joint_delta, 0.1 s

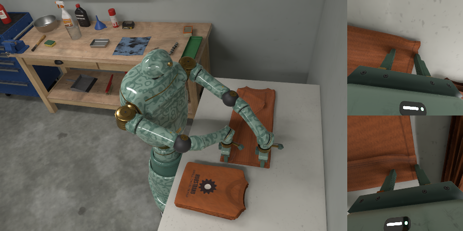R joints 80 -11 -111 62 107 -80 75, 432 96 18, -1 0 -100, 43 -90 0, 50. L joints 75 8 -86 28 104 -85 -109, 616 183 18, 0 0 -100, 42 -91 0, 50. Torso joints 352. Base. Camera 1047 -767 1486, -54 45 -71, 74 65 -14

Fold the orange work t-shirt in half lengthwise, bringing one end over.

R497498499496498502498500 L499494501488499502493500 B500500500
